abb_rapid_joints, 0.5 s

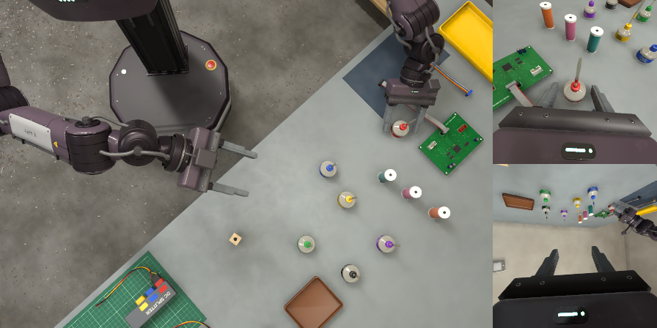R joints 62 -2 -54 84 -48 -24 64, 511 289 249, 28 87 -41, -95 30 0, 64. L joints 86 106 -119 74 -13 34 -109, 395 695 21, 75 -10 -66, -13 -99 0, 64. Torso joints 717. Camera 607 281 994, -15 1 -99, 8 100 0
T_ROB_R: MoveAbsJ [61.9,-1.9,-54.1,83.8,-48.3,-23.5,64.5], vmax, fine, tool0;
T_ROB_R: g_MoveTo 64.4;
T_ROB_L: MoveAbsJ [86.3,106.2,-118.5,73.9,-12.6,34.0,-109.2], vmax, fine, tool0;
T_ROB_L: g_MoveTo 63.6;
Set_torso [716.8];

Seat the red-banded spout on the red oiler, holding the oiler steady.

T_ROB_R: MoveAbsJ [61.9,-1.9,-54.1,83.7,-48.3,-23.5,64.4], vmax, fine, tool0;
T_ROB_L: MoveAbsJ [81.2,111.6,-109.4,74.9,-18.7,37.9,-112.8], vmax, fine, tool0;
